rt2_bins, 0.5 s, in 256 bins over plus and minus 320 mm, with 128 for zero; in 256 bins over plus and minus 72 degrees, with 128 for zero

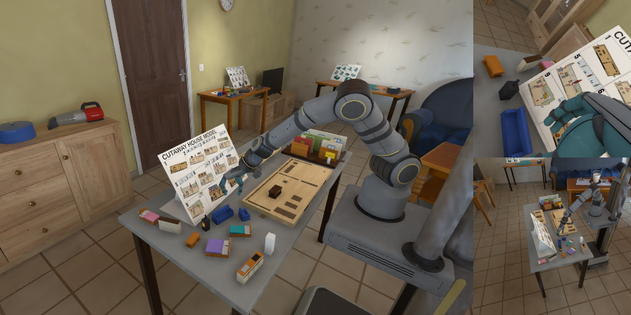R 525 182 106, -2 -1 -100, 90 44 -2, 37, tips 13 14 105, 20 64 106, 6 64 105. Base. Camera 88 784 637, 51 -73 -46, -81 -58 2

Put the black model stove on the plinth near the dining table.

0 138 160 126 129 128 85 134 128 128 128 128 128 128 128 128 128 128 128 128
